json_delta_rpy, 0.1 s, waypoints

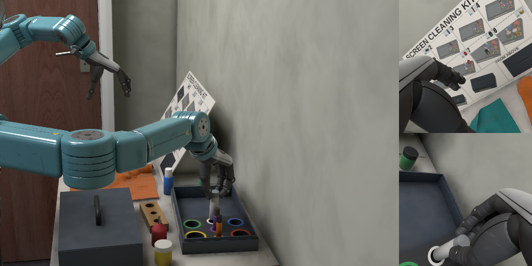R 636 -287 102, -2 3 -100, 95 32 -1, 13, tips 15 33 124, 21 61 125, 4 61 125. L 504 200 231, 0 0 -100, -100 0 0, 96, tips 15 12 123, 21 -106 124, 4 -106 125. Base. Camera 113 -1360 665, 39 86 -33, 92 -40 3

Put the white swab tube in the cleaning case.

{"right": {"position": {"x": -0.5, "y": 0.7, "z": -5.9}, "rotation": {"roll": 0.2, "pitch": 0.1, "yaw": 0.0}, "grip": 0.00, "thumb": {"thumb_x": 0.9, "thumb_y": 8.2, "thumb_z": -2.0}, "index": {"index_x": -0.5, "index_y": -6.9, "index_z": -2.0}, "middle": {"middle_x": 0.1, "middle_y": -1.7, "middle_z": -0.5}}, "left": {"position": {"x": -0.1, "y": 0.0, "z": -0.3}}, "base": {"forward": -0.4, "left": -0.2, "turn_left": 0.0}}
